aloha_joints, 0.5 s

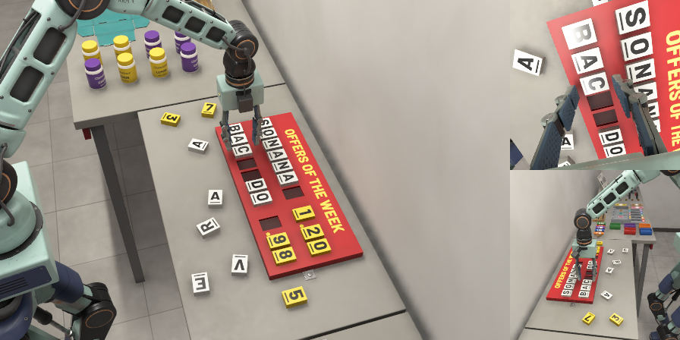R joints -28 45 -20 87 18 50 99, 578 134 64, 1 0 -100, 99 -14 1, 56. Torso joints 394. Base. Camera 208 -770 1007, 28 62 -73, 91 -41 0
[-0.481, 0.790, -0.352, 1.517, 0.315, 0.880, 1.733, 0.41, 0.394, 0.000, 0.000, 0.000]

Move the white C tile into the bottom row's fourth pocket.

[-0.472, 0.823, -0.339, 1.523, 0.325, 0.841, 1.716, 0.41, 0.394, 0.000, 0.000, 0.000]
